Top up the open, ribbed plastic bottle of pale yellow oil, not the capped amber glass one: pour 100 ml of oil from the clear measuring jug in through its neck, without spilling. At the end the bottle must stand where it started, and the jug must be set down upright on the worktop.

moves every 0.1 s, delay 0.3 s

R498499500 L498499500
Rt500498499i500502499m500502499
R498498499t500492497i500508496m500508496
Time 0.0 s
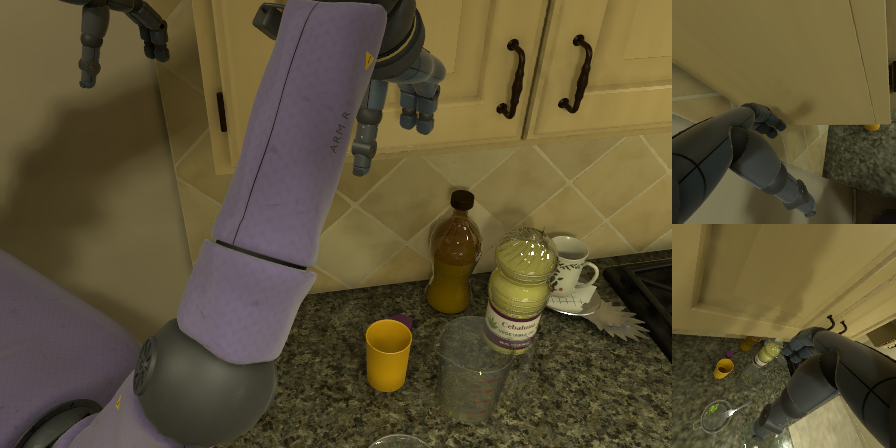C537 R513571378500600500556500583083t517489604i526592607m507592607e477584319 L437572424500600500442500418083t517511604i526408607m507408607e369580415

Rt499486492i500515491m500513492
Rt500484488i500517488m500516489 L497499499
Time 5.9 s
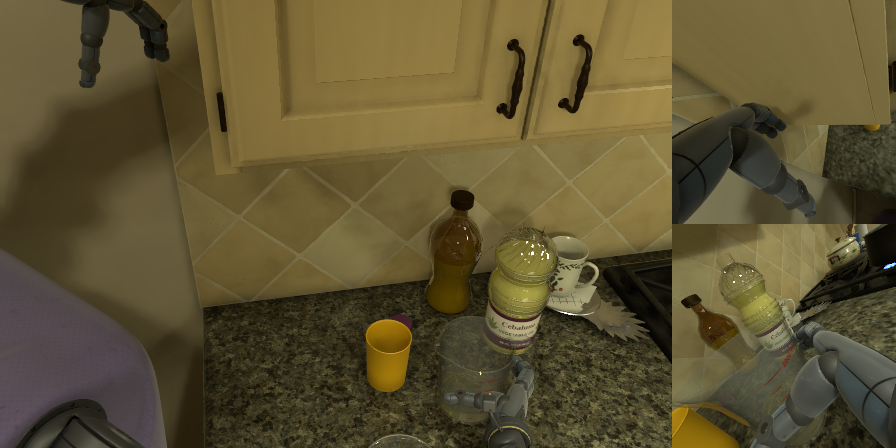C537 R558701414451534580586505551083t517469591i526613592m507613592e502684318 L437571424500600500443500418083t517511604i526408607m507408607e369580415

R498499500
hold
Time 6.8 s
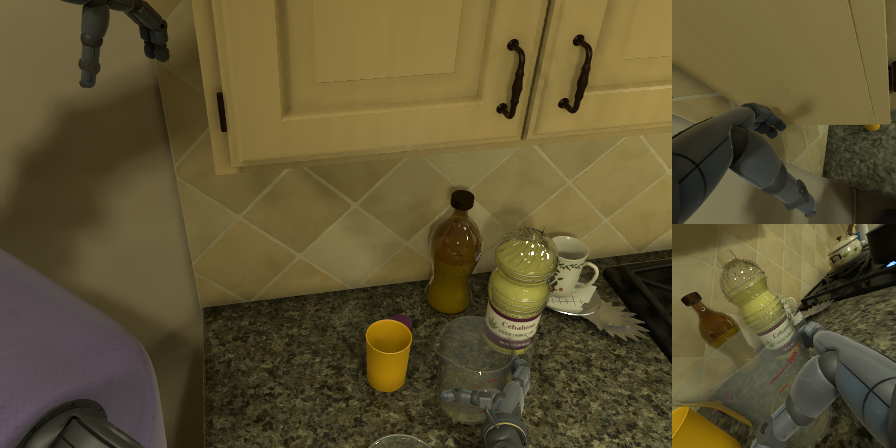C537 R557702415451534580586505551083t517469591i526613592m507613592e502685319 L437571424500600500443500418083t517511604i526408607m507408607e369580415

Rt500501501i500496503m500496503
Rt499504503i500495504m500495504
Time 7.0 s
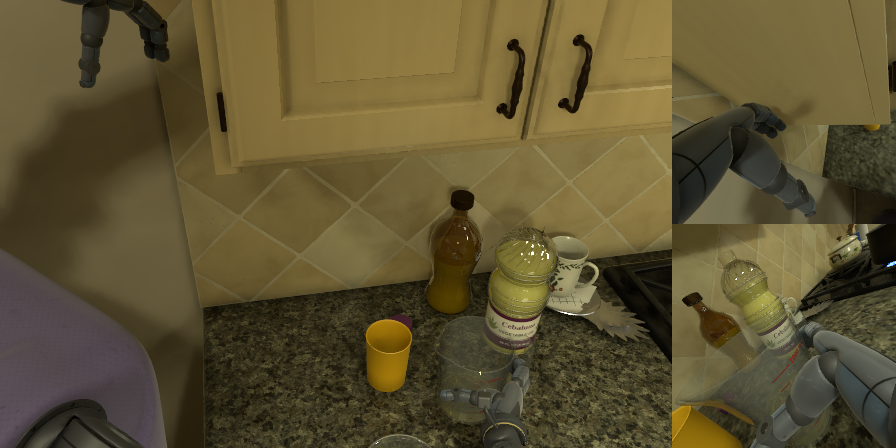C537 R557701415451534580586505551083t517469591i526613592m507613592e502685318 L437571424500600500443500418083t517511604i526408607m507408607e369580415

Rt499504504i500495504m500495504
Ri500496504m500496504
Rt500502502i500496504m500496504
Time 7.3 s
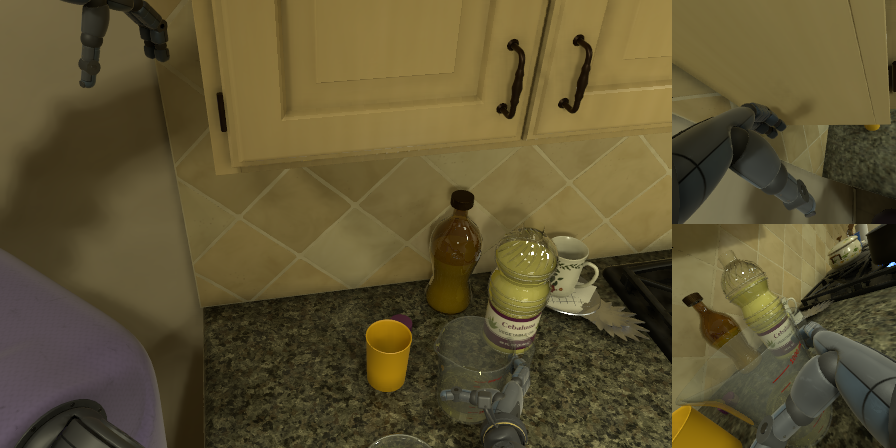C537 R557701415451534580586505551083t517469591i526612593m507612593e502685318 L437571424500600500443500418083t517511604i526408607m507408607e369580415

Rt500502501i500495503m500495503
Rt500499499i500494504m500494504
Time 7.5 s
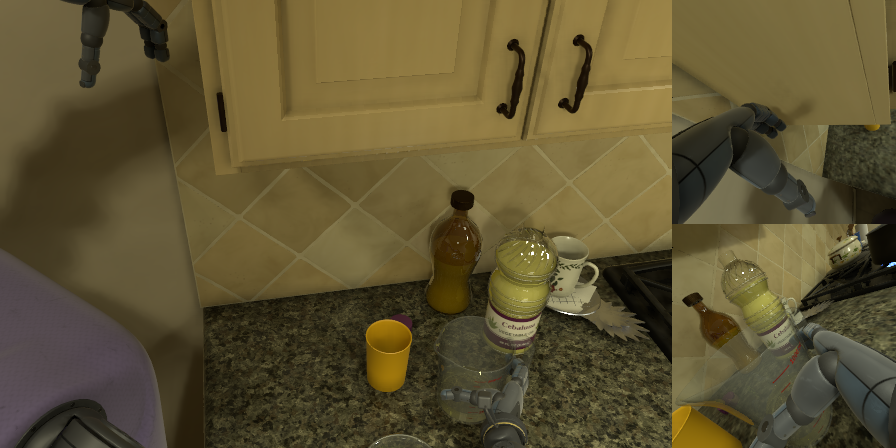C537 R557701415451534580586505551083t517472593i526608595m507608595e502685318 L437571424500600500443500418083t517511604i526408607m507408607e369580415

Rt500497497i500497502m500494503
Ri500500499m500495503
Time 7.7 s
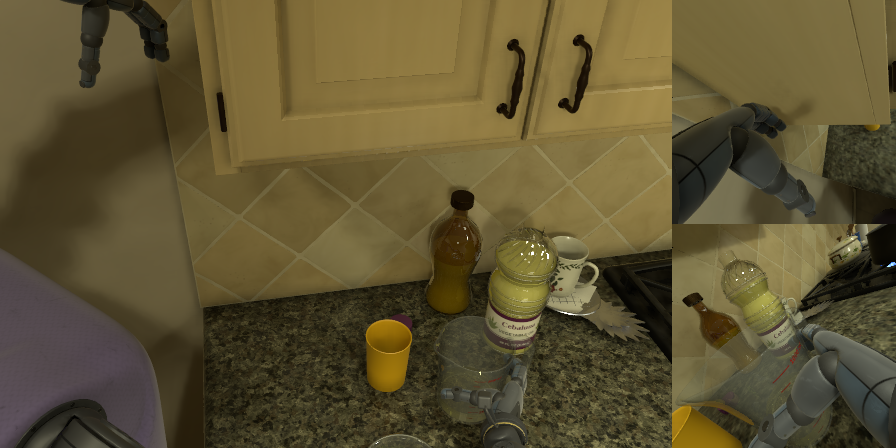C537 R557701415451534580586505551083t517474595i526606598m507606598e502685318 L437571424500600500443500418083t517511604i526408607m507408607e369580415

Rm500495503
Ri500502498
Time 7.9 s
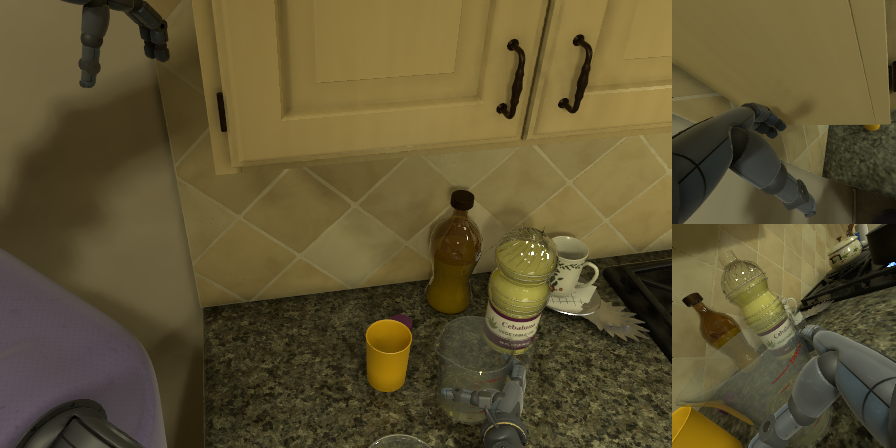C537 R557701415451534580586505551083t517474595i526603600m507603600e502685318 L437571424500600500443500418083t517511604i526408607m507408607e369580415

hold
hold
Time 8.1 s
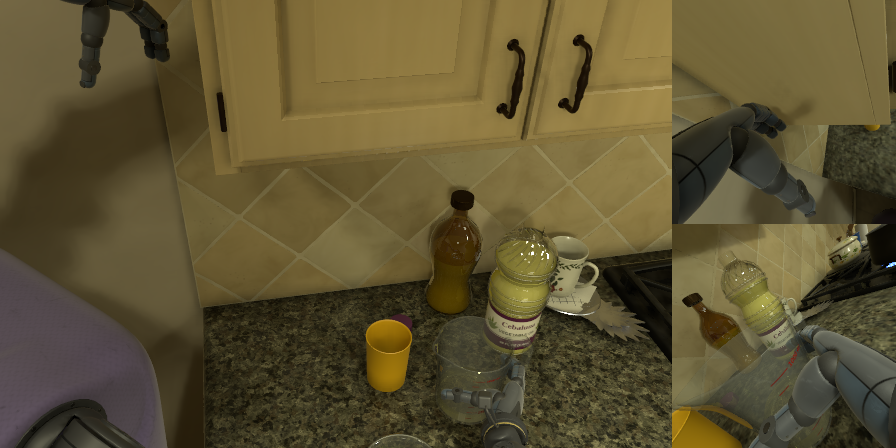C537 R557701415451534580586505551083t517472593i526602601m507602601e502685318 L437571424500600500443500418083t517511604i526408607m507408607e369580415

hold
hold
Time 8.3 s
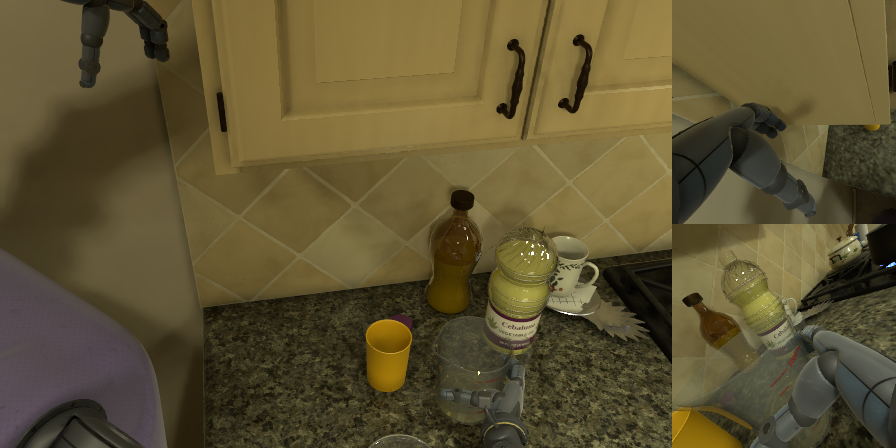C537 R557701415451534580586505551083t517471592i526601601m507601601e502685318 L437571424500600500443500418083t517511604i526408607m507408607e369580415

Rt500503502i500498501m500499500
Rt500511507i500490503m500495502
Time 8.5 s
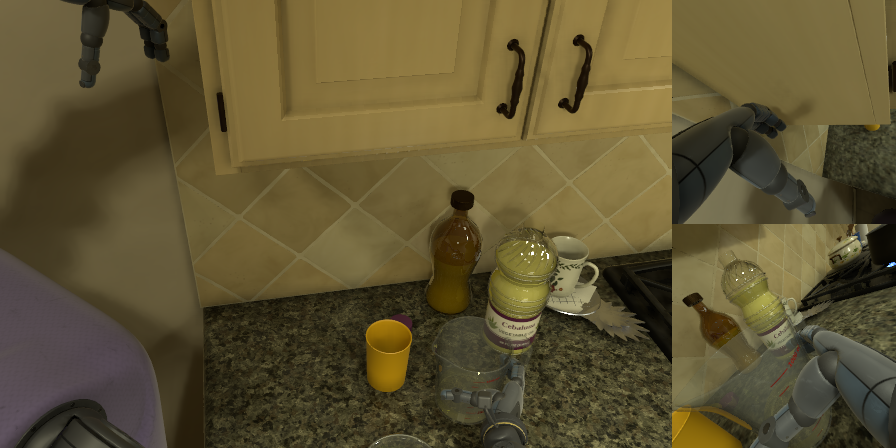C537 R557701415451534580586505551083t517471592i526601601m507601601e502685318 L437571424500600500443500418083t517511604i526408607m507408607e369580415

Rt501519511i500482504m500491503
Rt501521511i500479504m500490503
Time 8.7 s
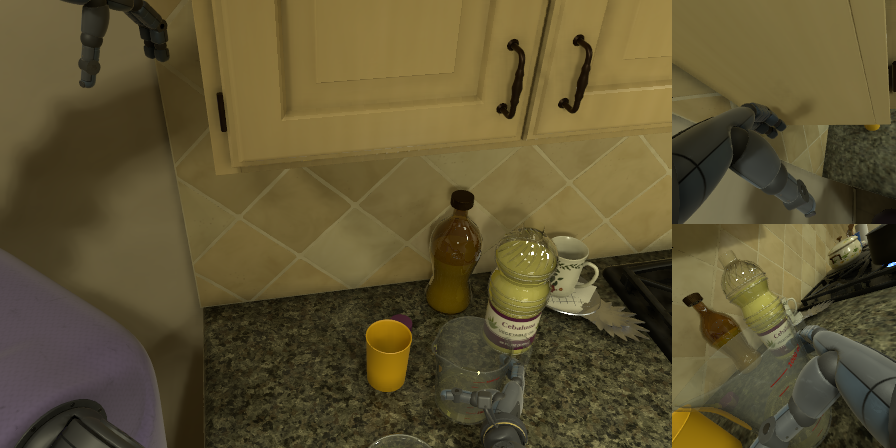C537 R557701415451534580586505551083t517471592i526601601m507601601e502685318 L437571424500600500443500418083t517511604i526408607m507408607e369580415

Rt501519509i500478504m500488503
Rt501520508i500477504m500487504
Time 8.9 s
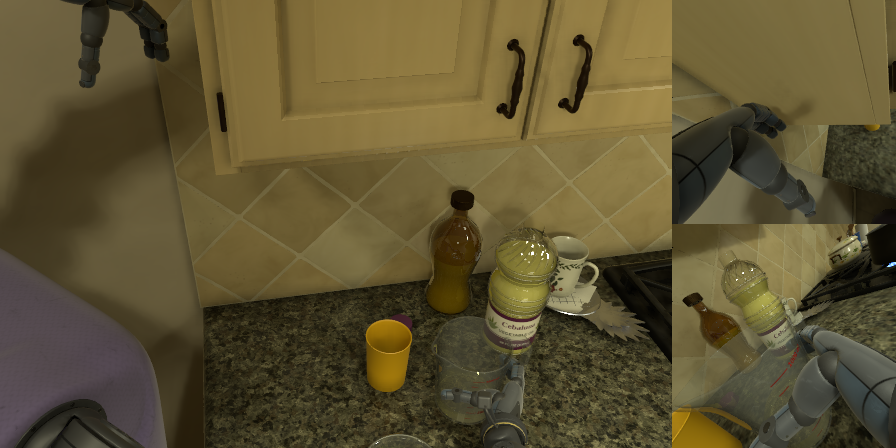C537 R557701415451534580586505551083t517473594i526600601m507600601e502685318 L437571424500600500443500418083t517511604i526408607m507408607e369580415

Rt501520507i500476504m500486504
R497499500500500500500t500520506
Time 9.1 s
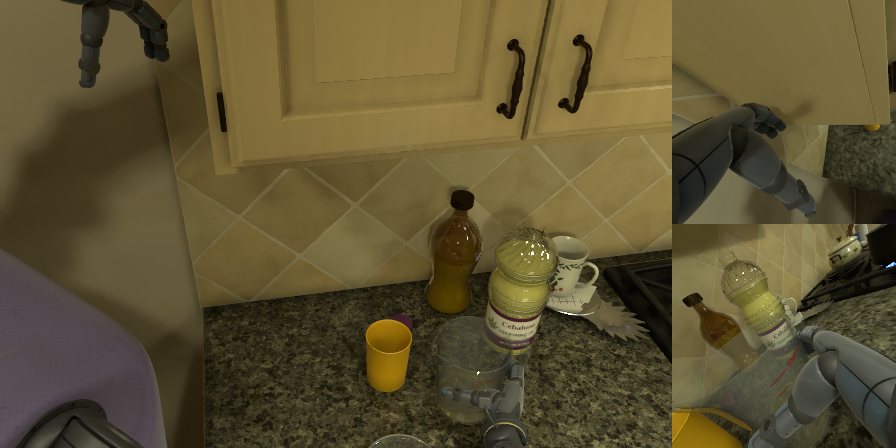C537 R557701415451534580586505551083t517478598i526598602m507598602e502685318 L437571424500600500443500418083t517511604i526408607m507408607e369580415

hold
R498499500
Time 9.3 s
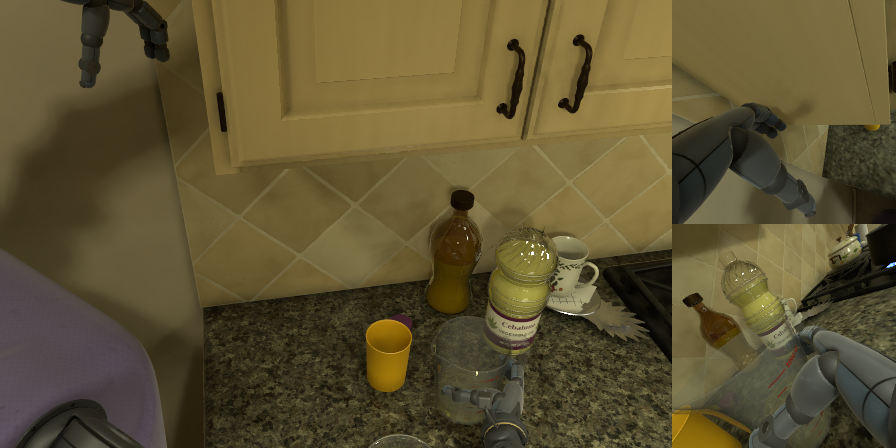C537 R557701415451534580586505551083t517480599i526596603m507596603e502685318 L437571424500600500443500418083t517511604i526408607m507408607e369580415

R499497500
R499494500t498519506
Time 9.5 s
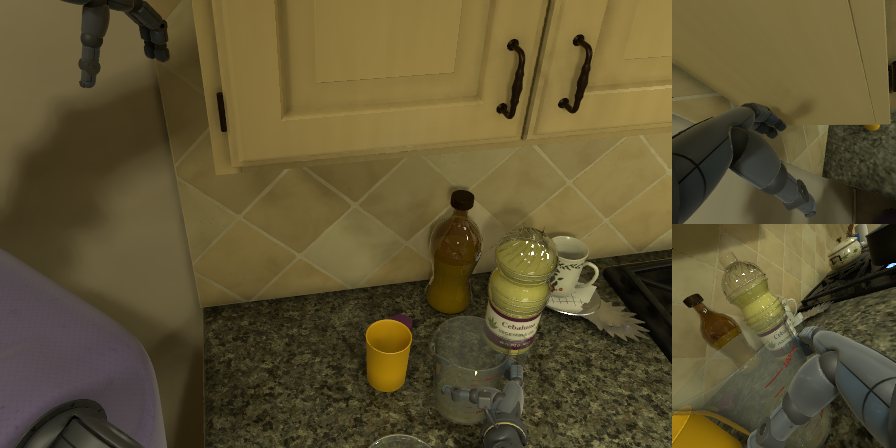C537 R557701415451534580586505551083t518479599i526595604m507595604e502685318 L437571424500600500443500418083t517511604i526408607m507408607e369580415

R499489501
R499484500e505490498
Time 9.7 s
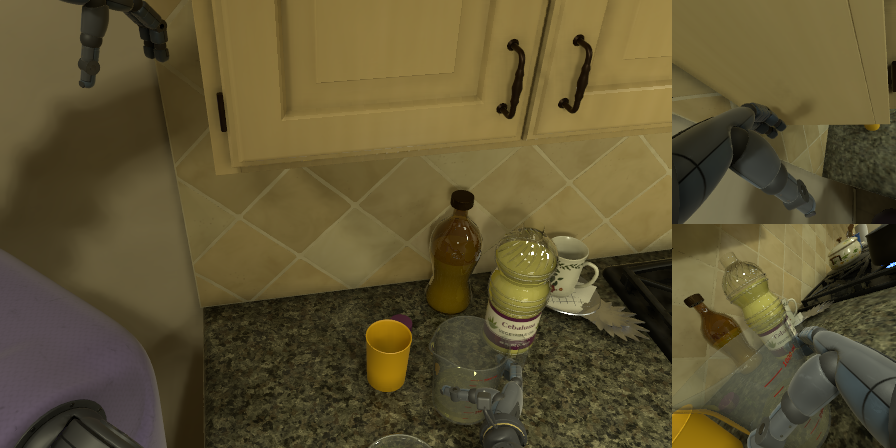C537 R557701415451534580586505551083t518480599i526595604m507595604e502685318 L437571424500600500443500418083t517511604i526408607m507408607e369580415

R499481500
R499480500
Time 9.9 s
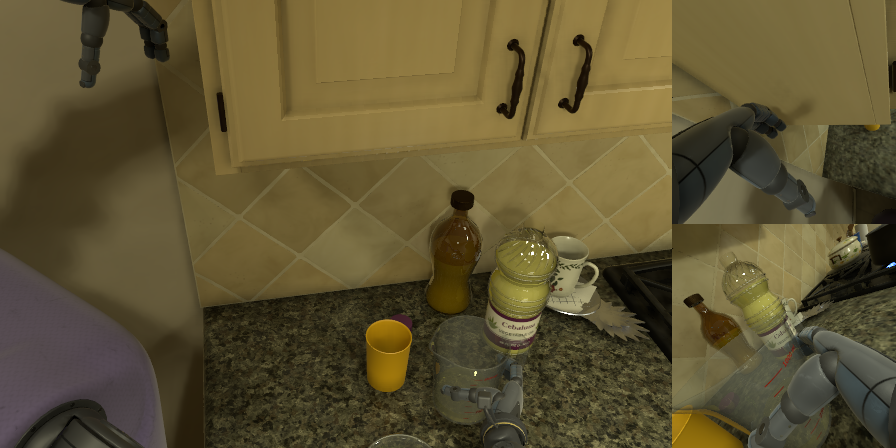C537 R557701415451534580586505551083t517480600i526596604m507596604e502685318 L437571425500600500443500418083t517511604i526408607m507408607e370580415

R498484500t502518505i500477502
R499488499
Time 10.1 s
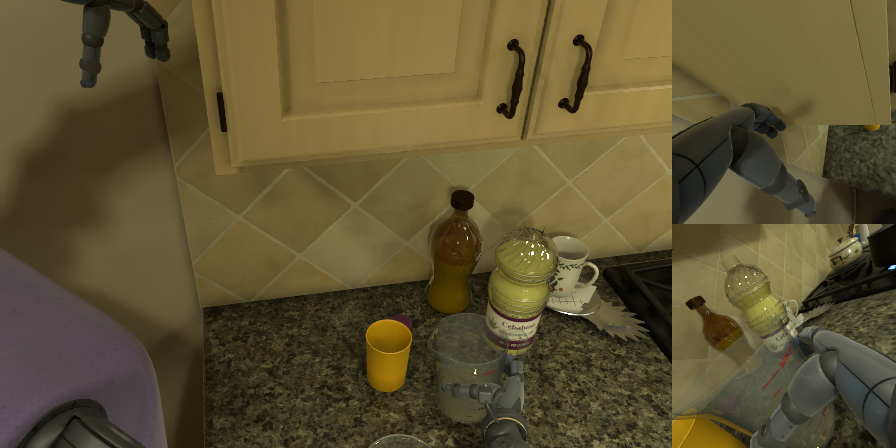C537 R557698415451534580586505551083t515480599i526595604m507595604e503683317 L438571425500600500443500418083t517511604i526408607m507408607e369580415

hold
R498496500
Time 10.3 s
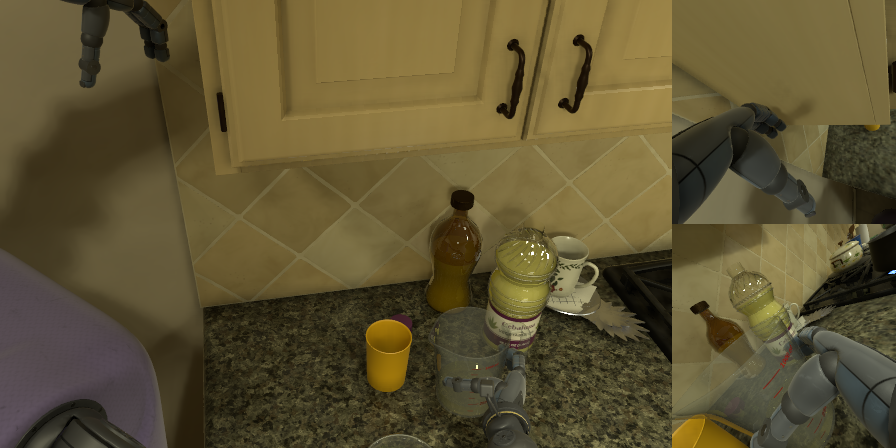C537 R557694415451534580586505551083t515480599i526595604m507595604e504680317 L437571424500600500443500418083t517511604i526408607m507408607e369580415

Rt502516505i500476502m500487502
hold
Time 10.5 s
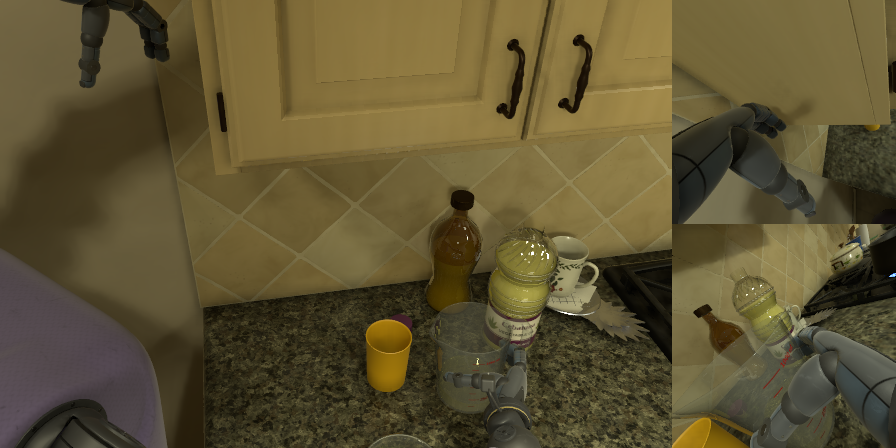C537 R557692415451534580586505551083t515480600i526596604m507596604e504679316 L437571424500600500443500418083t517511604i526408607m507408607e369580415

hold
R500495499500501499500
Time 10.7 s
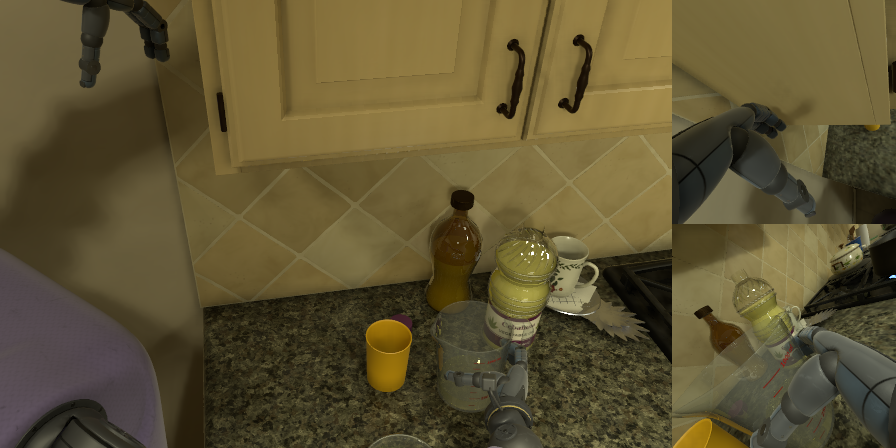C537 R557692415451534580586505551083t516480600i526596604m507596604e504679316 L437571424500600500443500418083t517511604i526408607m507408607e369580415

R502491499500501498500
R504484499500503496500t501515505m500486503
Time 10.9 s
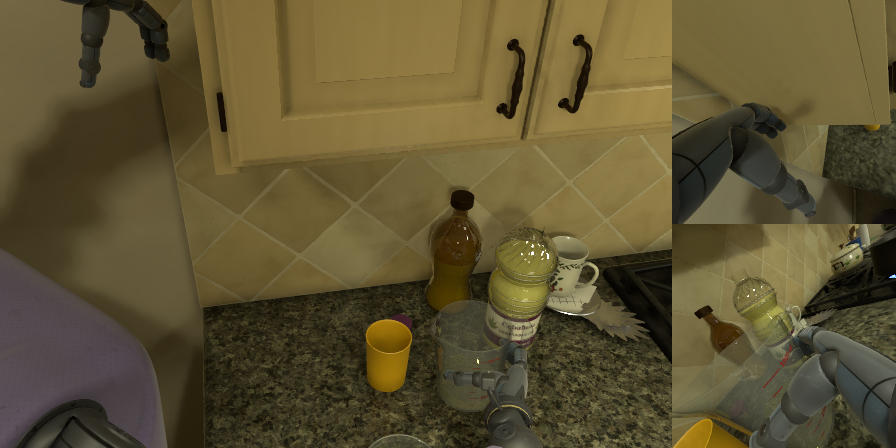C537 R557692415451534580586505551083t516480600i526596604m507596604e504679316 L437571424500600500443500418083t517511604i526408607m507408607e369580415

R507477500499505493500
R511469500499507490500
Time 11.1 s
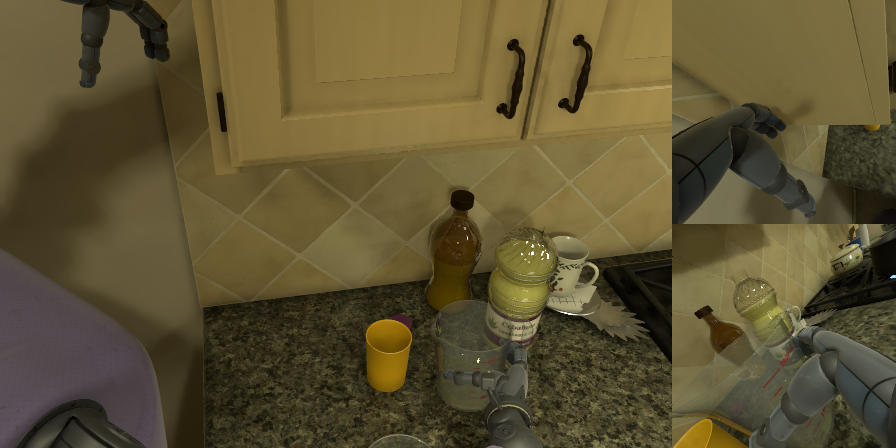C537 R558692415451535580586505550083t516480600i526595604m507595604e504679316 L438571424500600500443500418083t517511604i526408607m507408607e369580415

R514464500499508488500
R516461499499508487500t501514504
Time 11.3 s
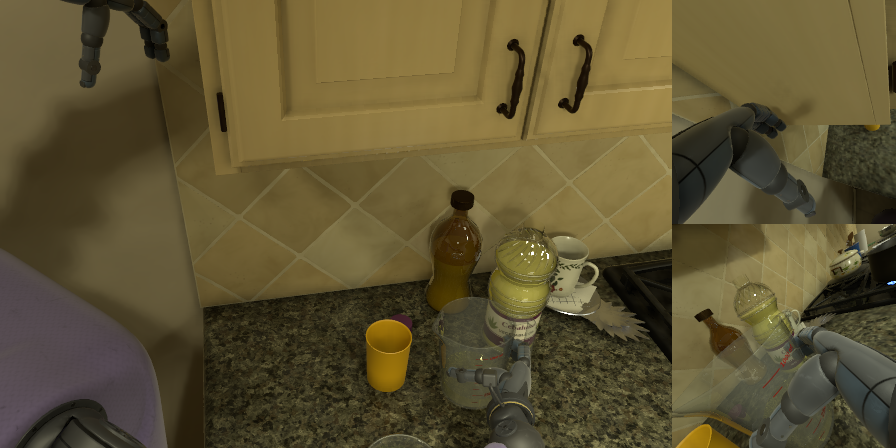C537 R559689415454536581587503549083t516480599i526595604m507595604e505678316 L438571424500600500443500418083t517511604i526408607m507408607e369580415

R516459500498509487500
R516459500498510487500
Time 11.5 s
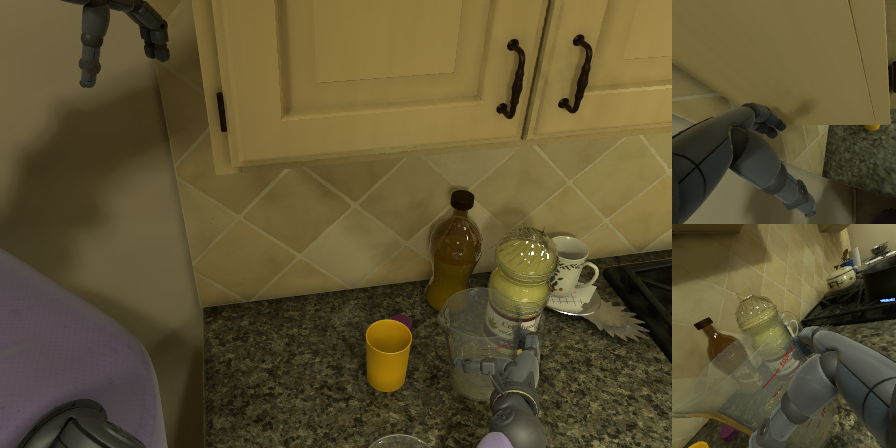C537 R562683415461540583590497544083t516480599i526595604m507595604e506674315 L437571424500600500443500418083t517511604i526408607m507408607e369580415

R515459500499509487500
R516460500499509487500
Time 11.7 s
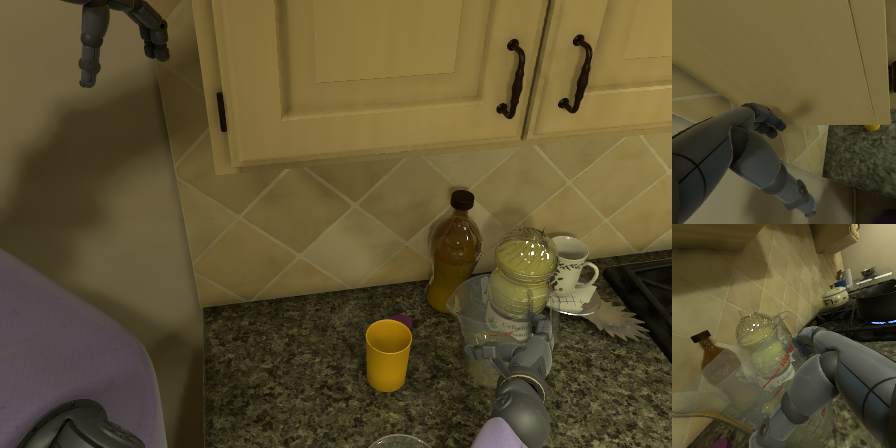C537 R566676415470544584592488538083t516480599i526595604m507595604e507670314 L437571424500600500443500418083t517511604i526408607m507408607e369580415

R516461501499509487500
R515466503498509487500
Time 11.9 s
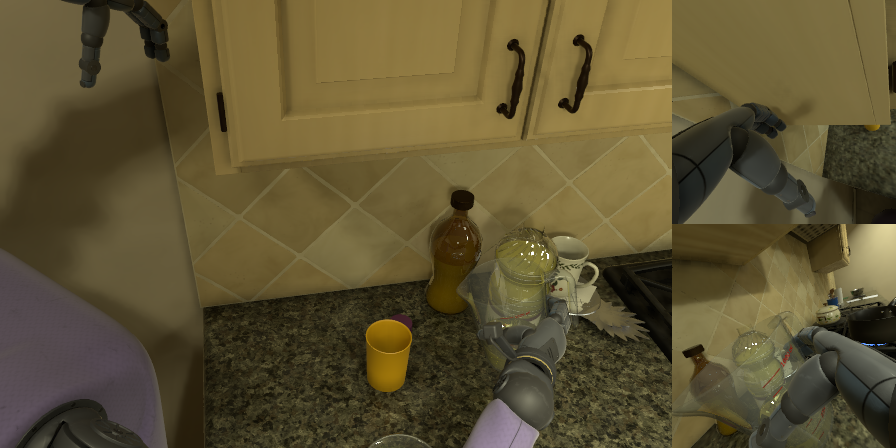C537 R570667416481549585593480532083t517480599i526595604m507595604e509666315 L437571424500600500443500418083t517511604i526408607m507408607e369580415

R515470506498509487500
R515477510499509487500
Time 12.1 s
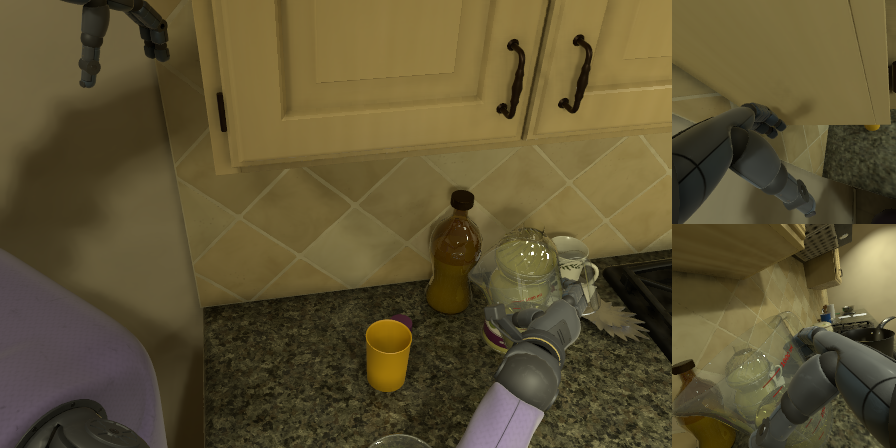C537 R575659416492551586592471526083t517480599i526595604m507595604e510664316 L437571424500600500443500418083t517511604i526408607m507408607e369580415

R514482513499508488500e504501525
R514486515498508488500i500475503m500485503e503501526
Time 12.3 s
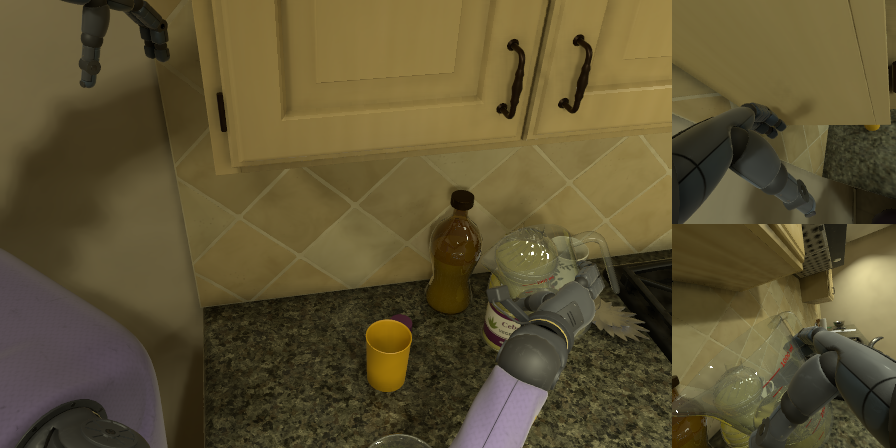C537 R579652416503552585591463520083t517480599i526595604m507595604e511663319 L438571424500600500443500418083t517511604i526408607m507408607e369580415

R514487515499509488500
R514489516499508488500
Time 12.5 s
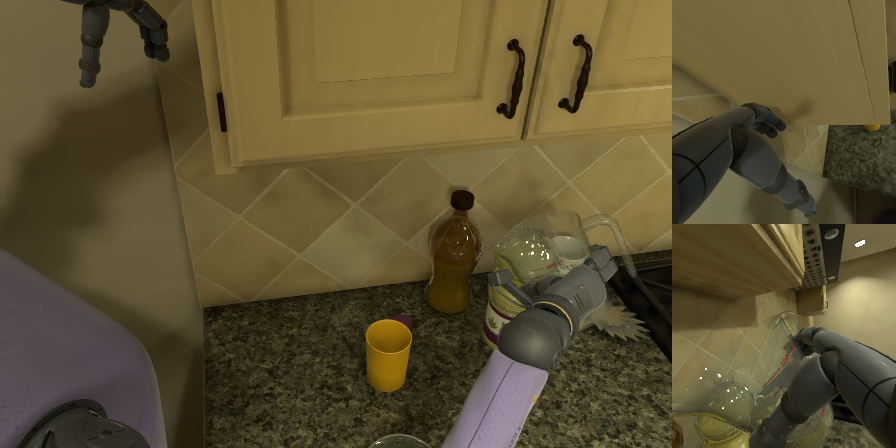C537 R583647418514552584588454514083t517480599i526595604m507595604e512663324 L437571424500600500443500418083t517511604i526408607m507408607e369580415

R514489516499508488500
R513489516498508488500
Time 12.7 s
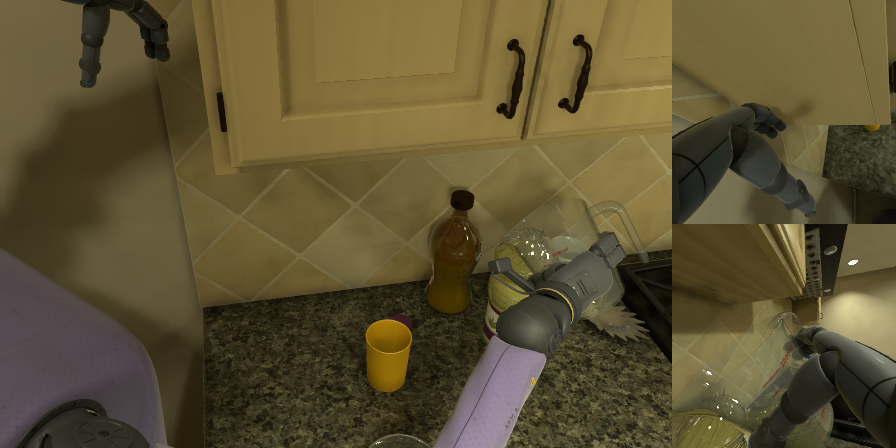C537 R587644422523552582584447510083t517480599i526595604m507595604e512663330 L438571424500600500443500418083t517511604i526408607m507408607e370580415

R512490516498508488500
R511491514499507490500
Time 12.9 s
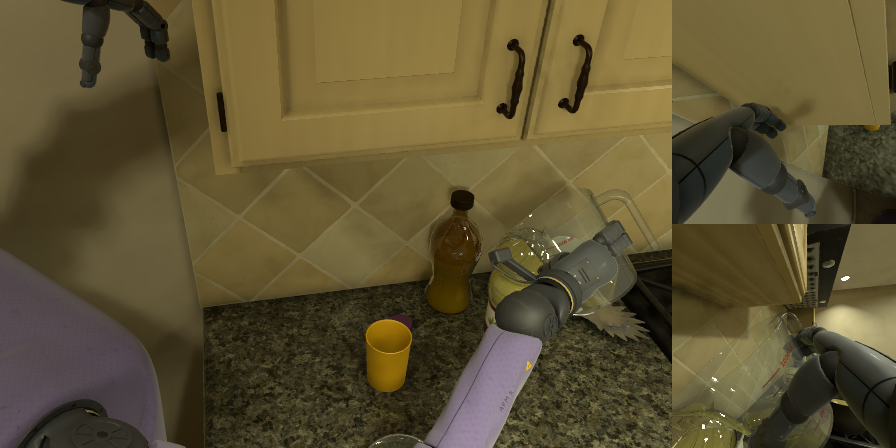C537 R591642425533550580580440505083t517479599i526595605m507595605e513664336 L438571424500600500443500418083t517511604i526408607m507408607e370580415

R509493511499506492500
R505493507499504494500
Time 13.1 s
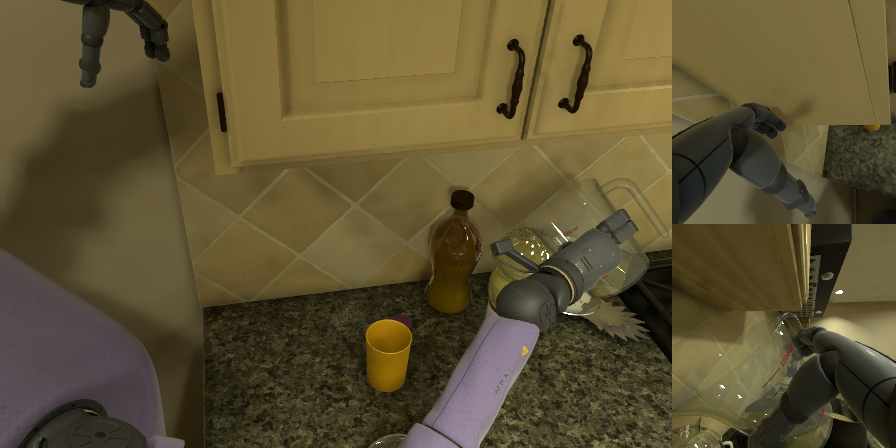C537 R595640429542548577574433502083t517479599i526595605m507595605e512665343 L438571424500600500443500418083t517511604i526408607m507408607e370580415

R502495504500503496500
R500496501
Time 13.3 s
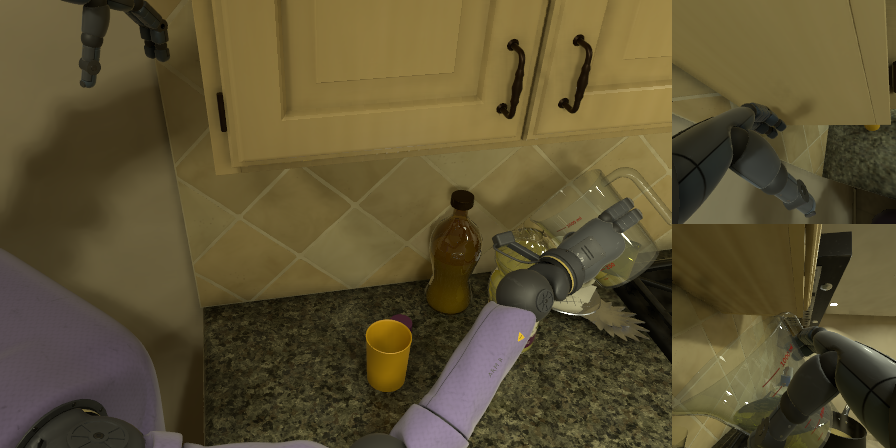C537 R598639432549546574569428499083t518479599i526595605m507595605e511665350 L438571425500600500443500418083t517511604i526408607m507408607e370580415

R498497500500500499500t498514505i500475502
R497497499
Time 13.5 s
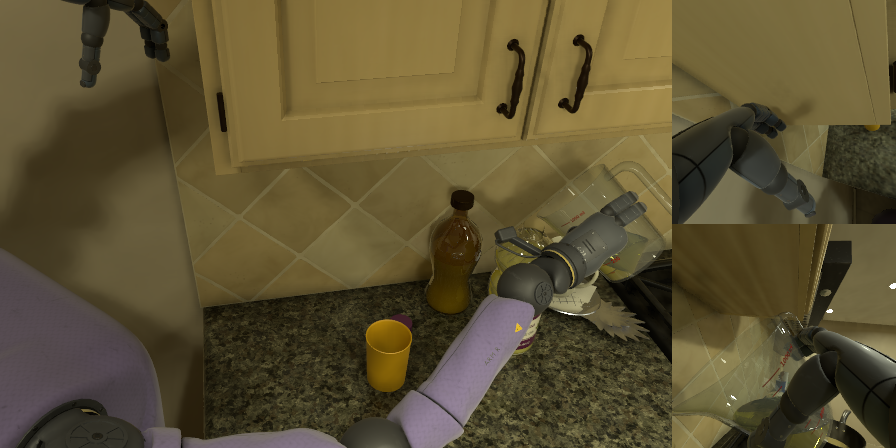C537 R600638434554544572566425497083t518479599i526595605m507595605e511664355 L438571425500600500443500418083t517511604i526408607m507408607e370580415

hold
hold
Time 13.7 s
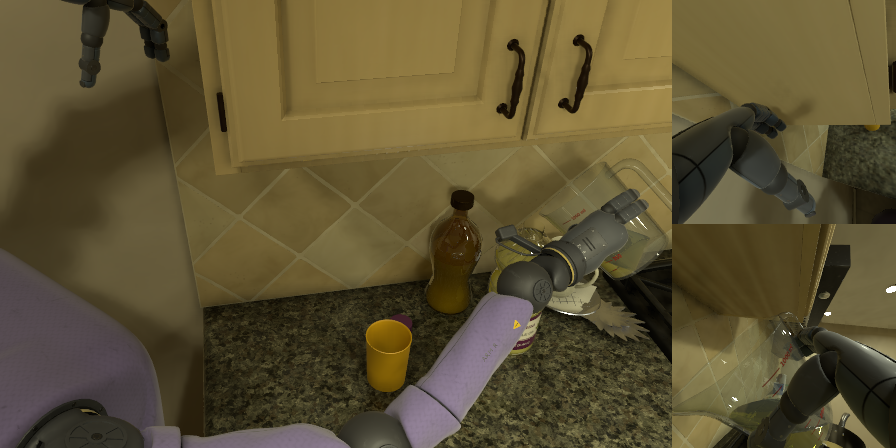C537 R600638435556543571564424496083t518479599i526595605m507595605e510664356 L437571424500600500443500418083t517511604i526408607m507408607e370580415

hold
hold
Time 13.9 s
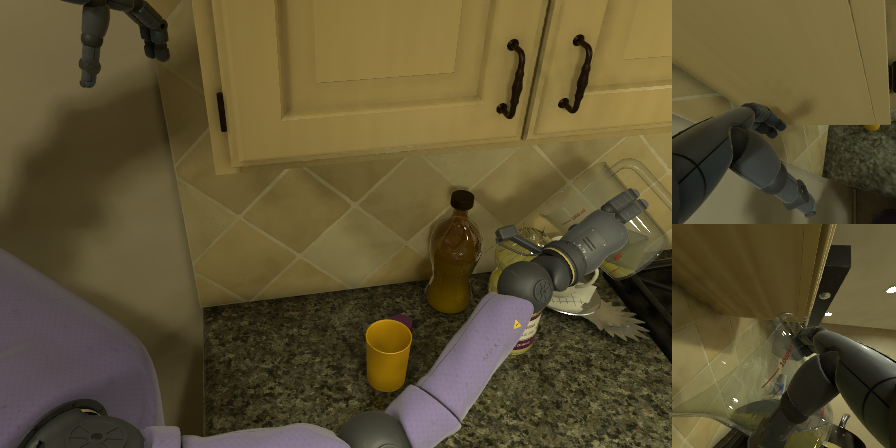C537 R600638435556543571564423496083t517479599i526594605m507594605e510664356 L438571424500600500443500418083t517511604i526408607m507408607e370580415

R497496499
hold
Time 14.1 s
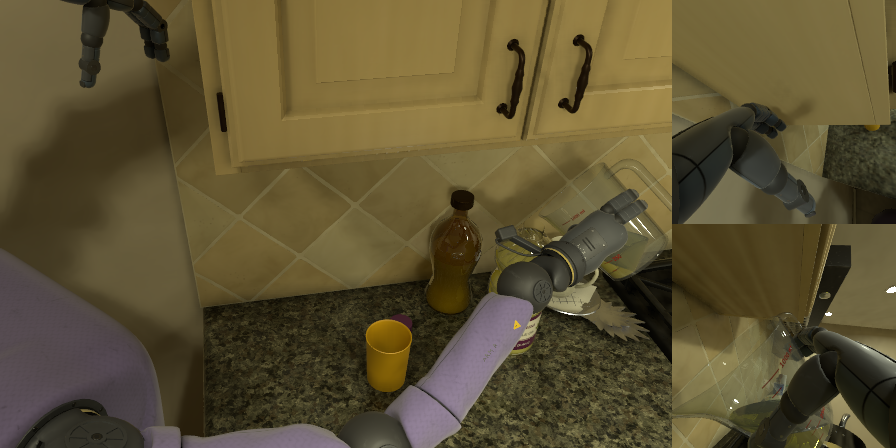C537 R600638435555543571564423496083t517478599i526594605m507594605e510664356 L438571424500600500443500418083t517511604i526408607m507408607e370580415

hold
hold
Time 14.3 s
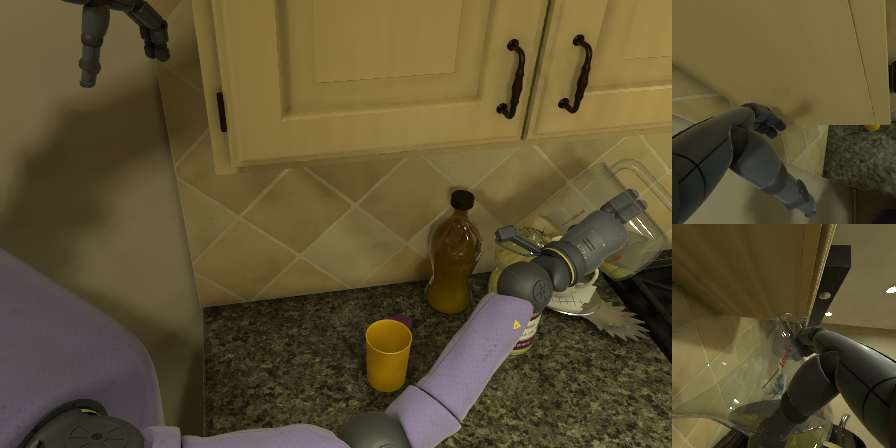C537 R600638435555543571564423496083t517478599i526594605m507594605e510664356 L438571424500600500443500418083t517511604i526408607m507408607e370580415

hold
hold
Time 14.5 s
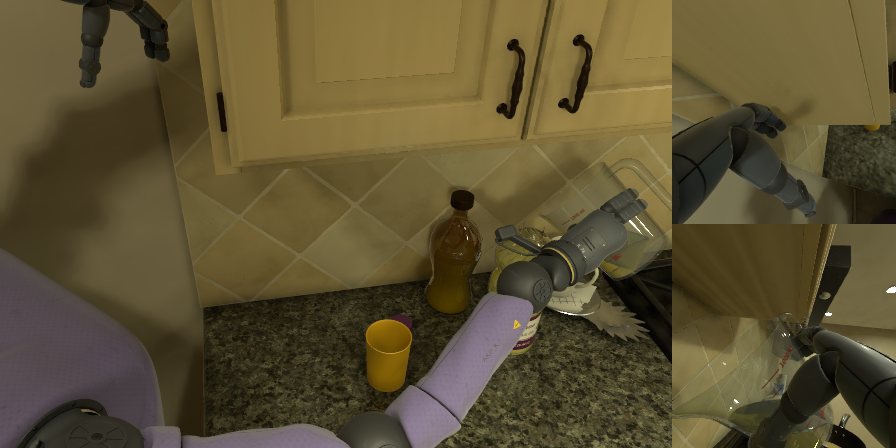C537 R600637435555543571564423496083t517478599i526594605m507594605e510664356 L438571424500600500443500418083t517511604i526408607m507408607e370580415

hold
hold
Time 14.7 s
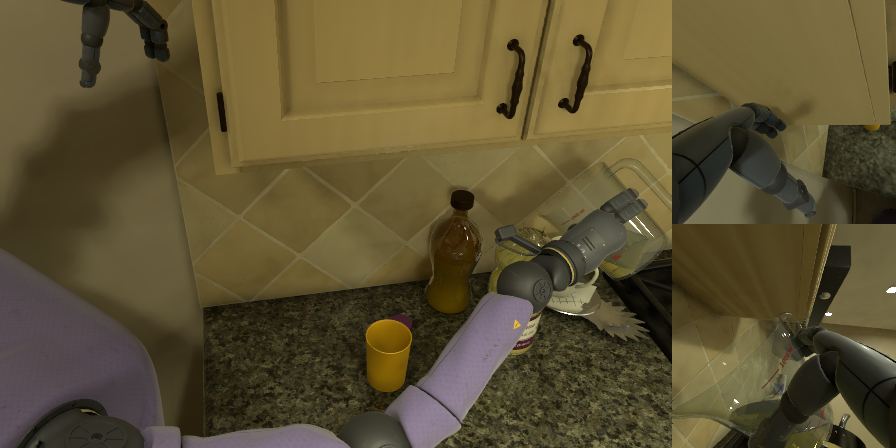C537 R600637435555543571564423496083t517478599i526594605m507594605e510664356 L438571424500600500443500418083t517511604i526408607m507408607e370580415

hold
hold
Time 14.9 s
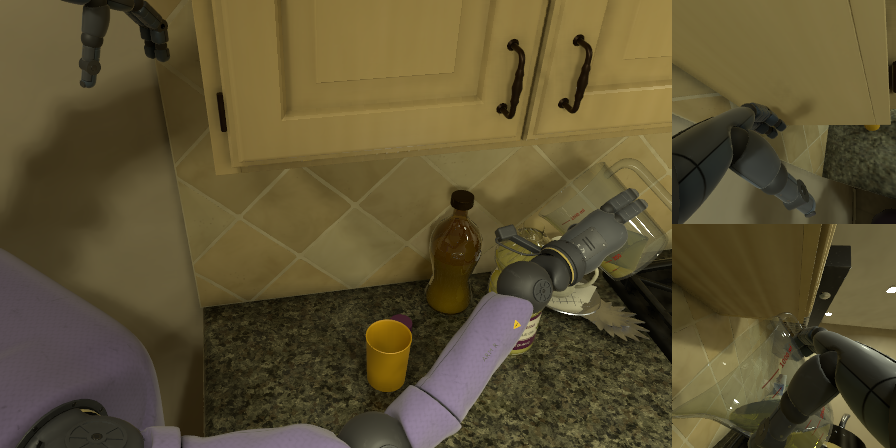C537 R600637435555543571564423496083t517478599i526594605m507594605e510664356 L438571424500600500443500418083t517511604i526408607m507408607e370580415

hold
R498498500499500498500
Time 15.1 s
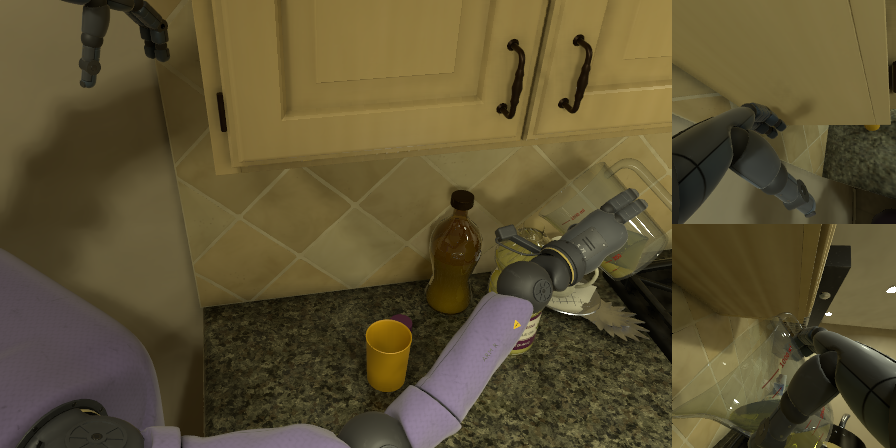C537 R600637435555543571564423496083t517478599i526594605m507594605e510664356 L438571424500600500443500418083t517511604i526408607m507408607e370580415

R497500500499500497500
R497501501499500497500
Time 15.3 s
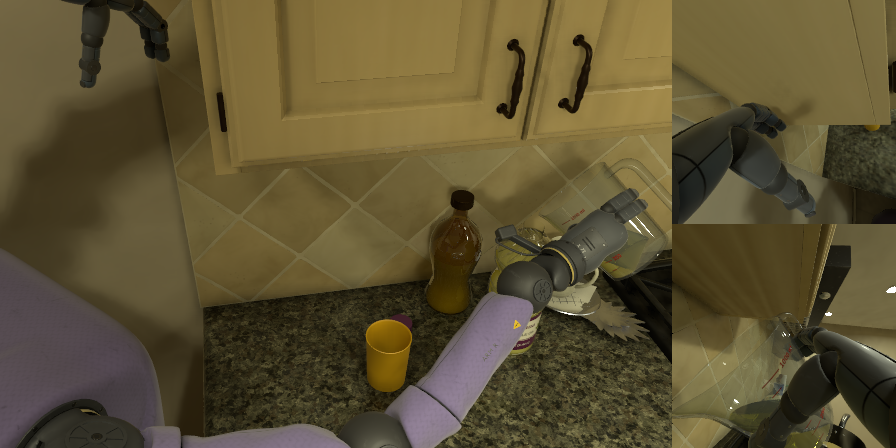C537 R600637435555543571564423496083t517478599i526594605m507594605e510664356 L438571424500600500443500418083t517511604i526408607m507408607e370580415

R497502502498500496500
R497501502497500495500m500485503
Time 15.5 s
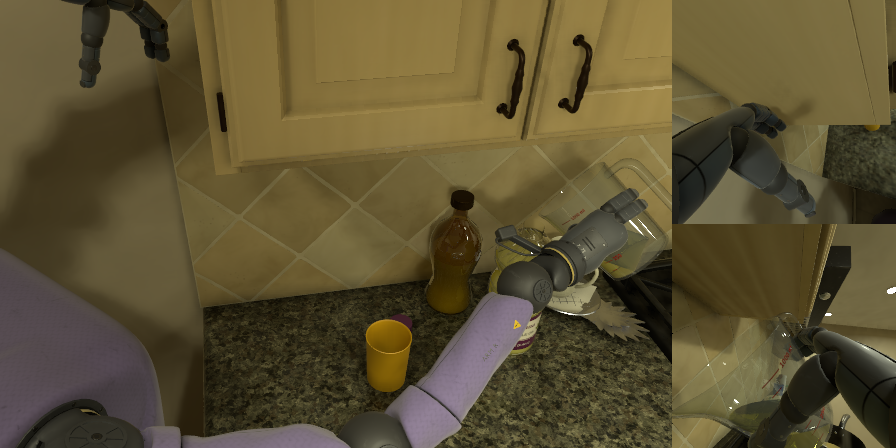C537 R600638435556543571563423497083t517478599i526594605m507594605e510664356 L438571424500600500443500418083t517511604i526408607m507408607e370580415

R496500503497500495500
R496498502497500495500
